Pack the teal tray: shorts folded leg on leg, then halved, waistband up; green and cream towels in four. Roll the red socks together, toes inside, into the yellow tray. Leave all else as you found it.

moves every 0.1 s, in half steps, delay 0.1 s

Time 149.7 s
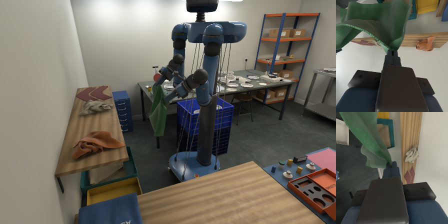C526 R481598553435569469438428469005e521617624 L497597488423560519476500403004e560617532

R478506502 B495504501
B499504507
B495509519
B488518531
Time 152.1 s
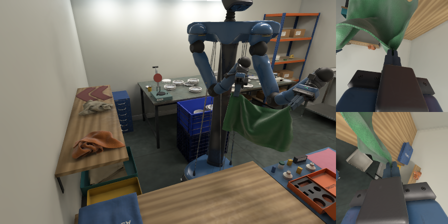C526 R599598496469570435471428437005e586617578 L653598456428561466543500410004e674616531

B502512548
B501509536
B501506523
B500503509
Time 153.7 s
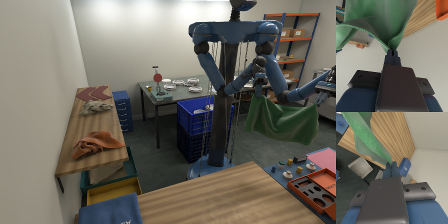C526 R625598493481570431482428433005e599617571 L685598463435561455557500418004e694617539

hold
hold
hold
hold
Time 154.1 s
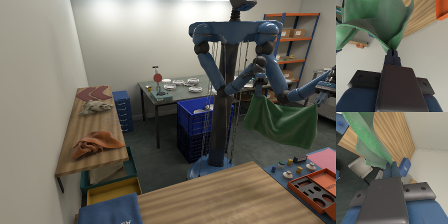C526 R625598493481570431482428433005e599617571 L685598463435561455557500418004e694617539

hold
hold
hold
hold
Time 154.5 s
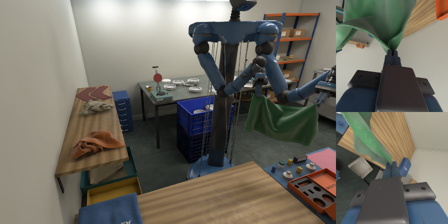C526 R625598493481570431482428433005e599617571 L685598463435561455557500418004e694617539

hold
hold
hold
hold
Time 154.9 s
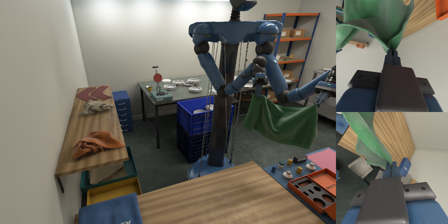C526 R625598493481570431482428433005e599617571 L685598463435561455557500418004e694617539

hold
hold
hold
hold
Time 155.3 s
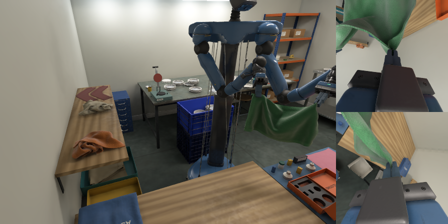C526 R625598493481570431482428433005e599617571 L685598463435561455557500418004e694617539

hold
hold
hold
hold
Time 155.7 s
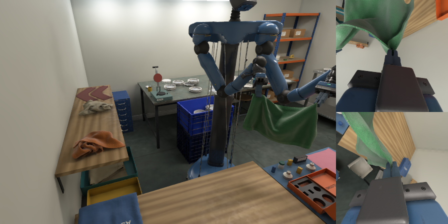C526 R625598493481570431482428433005e599617571 L685598463435561455557500418004e694617539

hold
hold
hold
hold
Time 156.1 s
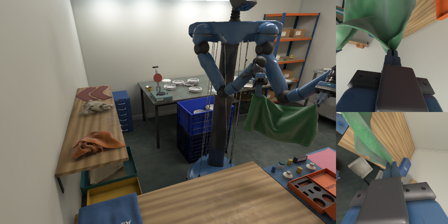C526 R625598493481570431482428433005e599617571 L685598463435561455557500418004e694617539

hold
hold
hold
hold
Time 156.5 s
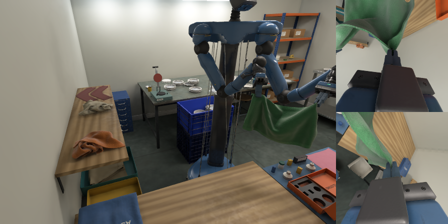C526 R625598493481570431482428433005e599617571 L685598463435561455557500418004e694617539

hold
hold
hold
hold
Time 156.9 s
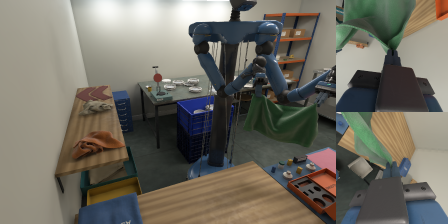C526 R625598493481570431482428433005e599617571 L685598463435561455557500418004e694617539

hold
hold
hold
hold
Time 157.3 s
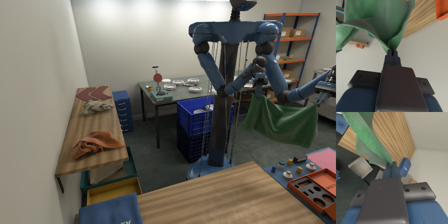C526 R625598493481570431482428433005e599617571 L685598463435561455557500418004e694617539

hold
hold
hold
hold
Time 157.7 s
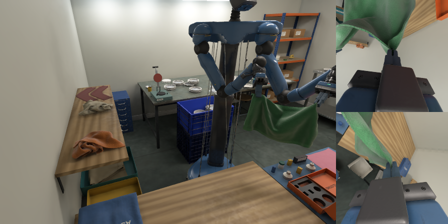C526 R625598493481570431482428433005e599617571 L685598463435561455557500418004e694617539

hold
R484504498 L488504500
R467510493500498500500 L474510500502498499500
R447518489502496499500 L460518500502496499500
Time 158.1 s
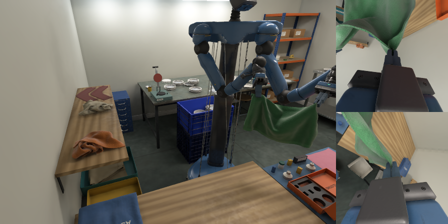C526 R624598492481570431482428433005e598617571 L684598463435561455557500418004e693617540

R432522487503496501500 L448522500501494497500
R425522484503496501500 L445522500501494497500
R428522484503496501500 L445522500502496499500
R431522485 L448524500502496499500
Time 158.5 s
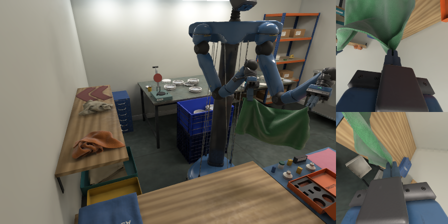C526 R611603489483571432483429431005e589621572 L674603462438563453560500420004e687621543

R431524485503498501500 L451524501502494499500
R431522485503496501500 L451522501502494499500
R429522486502496499500 L448522500501494497500
R428522484502496499500 L445522500501494497500
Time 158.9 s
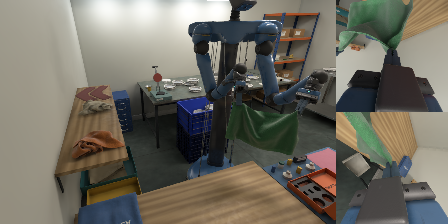C526 R595608485484572433485431429005e580625573 L663608462440564452563500422004e679624546

R428524484503496501500 L445524500502496499500
R428524484503496501500 L448524500502496499500
R431522485503496501500 L450524499502494499500
R431522485503498501500 L450522499502494499500
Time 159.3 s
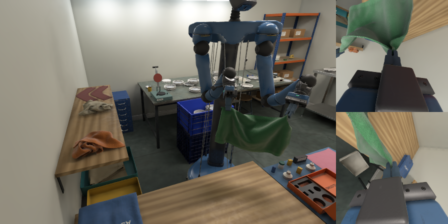C526 R579614481487573433486432428005e571627575 L651613462443565450566500425004e673627550

R431524485503498501500 L448522500501496497500
R428522484502496499500 L448522500501496497500
R428522484502496499500 L448524500502494499500
R429522486503496501500 L448524500502494499500
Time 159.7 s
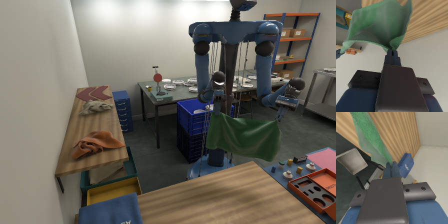C526 R563619477489575434488433426005e564628576 L639619461446567449568500427004e668629554

R431522485 L448524500502494499500
R430522483503498501500 L448524500502494499500
R434522486503496501500 L451522501501496497500
R446518490502496499500 L460516500501496497500
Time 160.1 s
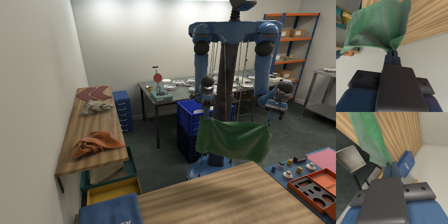C526 R548624474490576436489435425005e558628575 L627624461449568448572500430004e663630557

R461512492 L472512501
R481504496 L487506501
R496500500501500502500
hold
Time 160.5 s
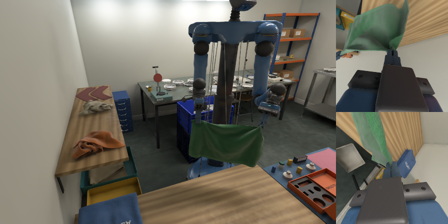C526 R539627471492576436490435424005e555627574 L620627461451569447573500431004e661630558

hold
hold
hold
hold
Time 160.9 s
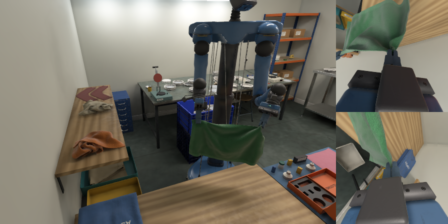C526 R539627471491576436490436424005e555627574 L621627461450569447573500431004e661630558

hold
hold
hold
B504502499
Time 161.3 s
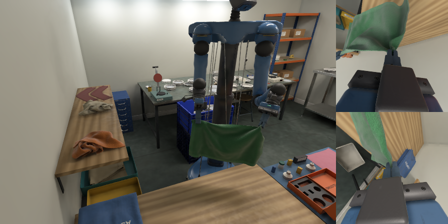C526 R539627471491576436490436424005e555627574 L620627461450569447573500431004e661630558

B511507497
B519511495
B525514494
B528517494
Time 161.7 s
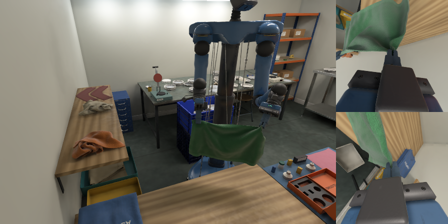C526 R539627469491576436490435425005e556627570 L620626457450569447572499431004e662630553

B529518494
B528517494
B524514494
B519511495
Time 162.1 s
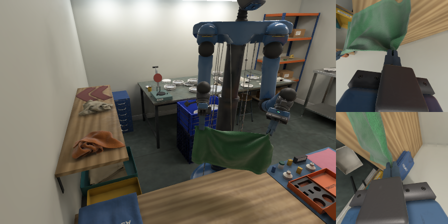C526 R541628454489577437488436424005e560627557 L623628441449569449571500429004e666630538

B513508497
hold
hold
hold
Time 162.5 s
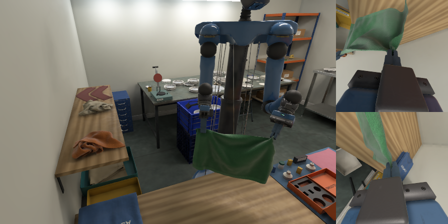C526 R541628448489577437488436424005e561627551 L623628434448569449570500429004e667630530

hold
hold
hold
hold
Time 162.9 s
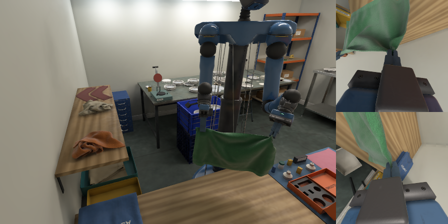C526 R541627450489576436488435425005e561627551 L623627436448569449570500429004e667630531

hold
hold
hold
hold
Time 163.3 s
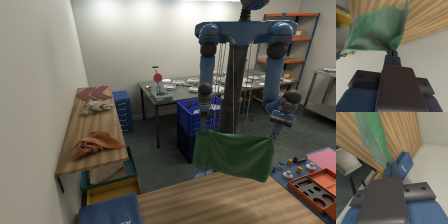C526 R542627449489577437488436425005e561627551 L623627435448569449570500429004e667630531

hold
hold
hold
hold
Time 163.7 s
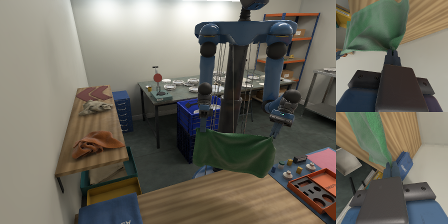C526 R541627449489576436488435425005e561627551 L623627435448569449570500429004e667630531

hold
hold
hold
hold
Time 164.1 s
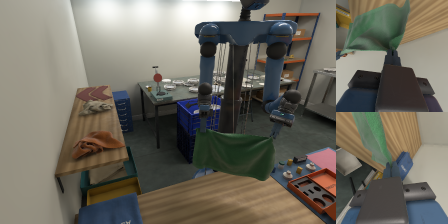C526 R541627449489576436488436425005e561627551 L623627435448569449570500429004e667630531

hold
hold
hold
hold
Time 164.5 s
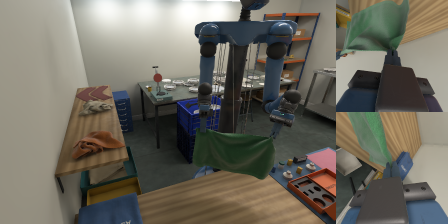C526 R541627449489576436488436425005e561627551 L623627435448569449570500429004e667630531

hold
hold
hold
hold
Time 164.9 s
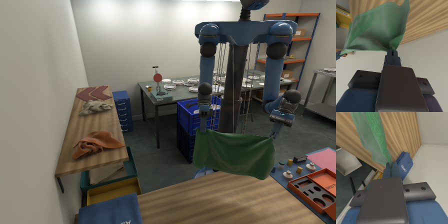C526 R541627449489576436488435425005e561627551 L623627435448569449570500429004e667630531

hold
hold
hold
hold
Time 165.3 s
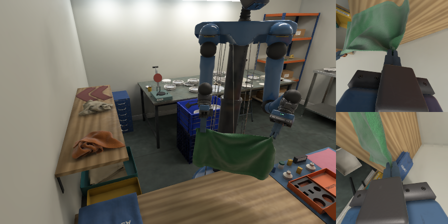C526 R541627449489576436488436425005e561627551 L623627435448569449570500429004e667630531

hold
hold
hold
hold
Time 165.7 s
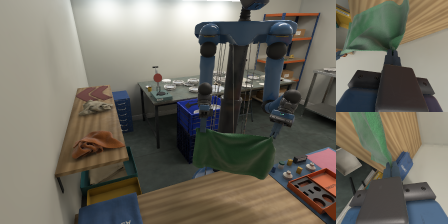C526 R541627449489576436488436425005e561627551 L623627435448569449570500429004e667630531

hold
hold
hold
hold
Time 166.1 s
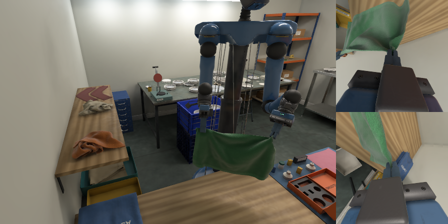C526 R541627449489576436488436425005e561627551 L623627435448569449570500429004e667630531

hold
hold
hold
hold
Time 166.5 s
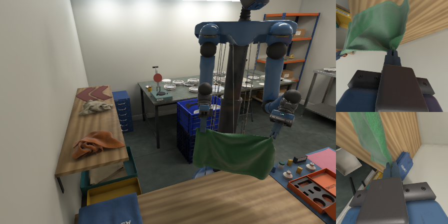C526 R541627449489576436488436425005e561627551 L623627435448569449570500429004e667630531

hold
hold
hold
hold
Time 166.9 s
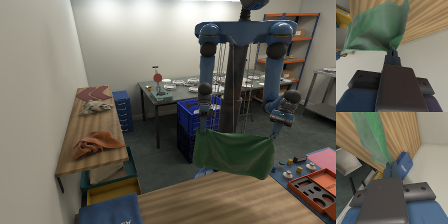C526 R541627449489576436488436425005e561627551 L623627435448569449570500429004e667630531

hold
hold
hold
hold
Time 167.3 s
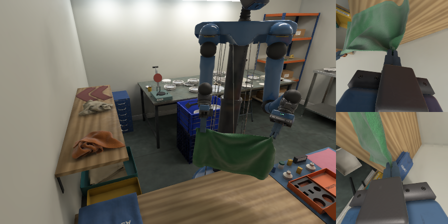C526 R541627449489576436488436425005e561627551 L623627435448569449570500429004e667630531

hold
hold
hold
hold
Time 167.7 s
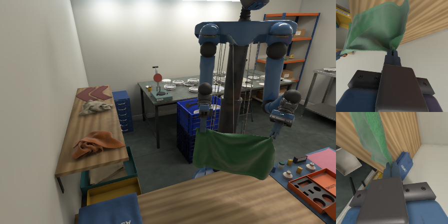C526 R541627449489576436488436425005e561627551 L623627435448569449570500429004e667630531

hold
hold
hold
hold
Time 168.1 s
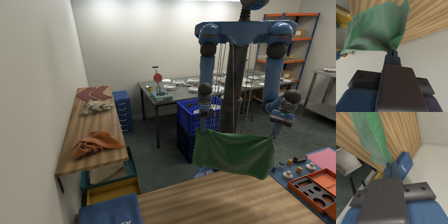C526 R541627449489576436488436425005e561627551 L623627435448569449570500429004e667630531

hold
hold
hold
hold
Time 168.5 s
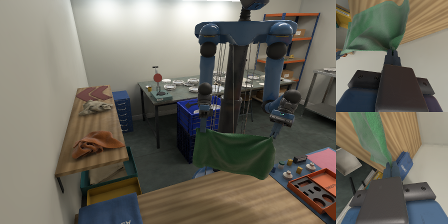C526 R541627449489576436488436425005e561627551 L623627435448569449570500429004e667630531

hold
hold
hold
R500504500 L500504500
R500516500e500516500 L500516500e500516500
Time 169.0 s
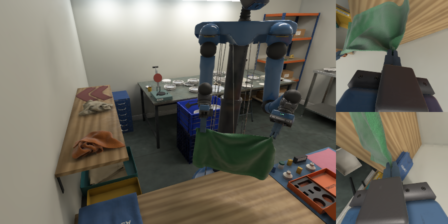C526 R541627449489576436488436425005e561627551 L623627435448569449570500429004e667630531

R501530502e499534498 L501530502e499534498
R500542500e500544500 L501542502e500544500
R500550500e500544504 L500550500e500544504
R500548500e500542504 L500550500e500542504
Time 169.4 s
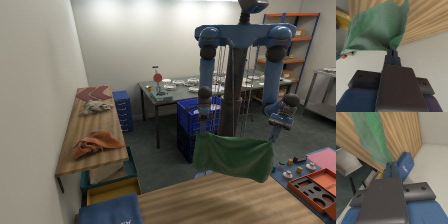C526 R542634449489576436488435425005e561634551 L623634436448569449570500429004e667636531

R500540500e500540500 L500540500e500540500
R500540500e500540500 L500538500e500540500
R501540502e500540500 L501538502e500540500
R501540502e500540500 L501540502e500540500
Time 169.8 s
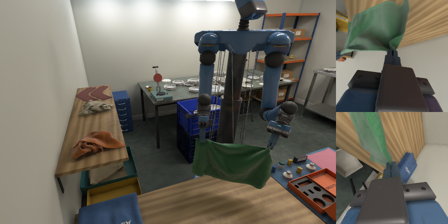C526 R541644449489576436488435425005e562643552 L623644435448569449570500429004e667646532

R500538500e500540500 L500540500e500540500
R500538500e499540498 L500538500e500540500
R498536501e499540498 L500536500e499540498
R498530501e500538496 L500530500e500540496
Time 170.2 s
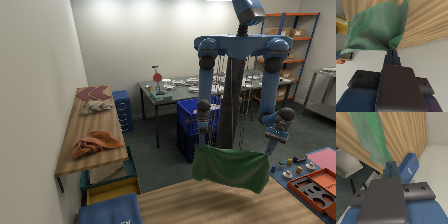C526 R542653449489576436488435425005e562652552 L623653435448569449570500429004e667655532

R500518500e498530494 L500518500e498530494
hold
R501500502 L501500502
hold
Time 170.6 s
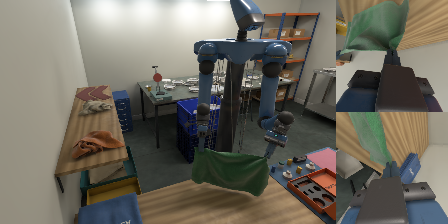C526 R541658449489576436488435425005e561658551 L623658435448569449570500429004e667661531

hold
hold
hold
hold
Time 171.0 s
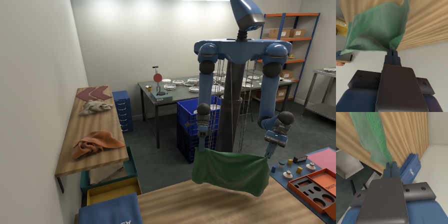C526 R541657449489576436488435425005e561658551 L623658435448569449570500429004e667661531

hold
hold
hold
hold
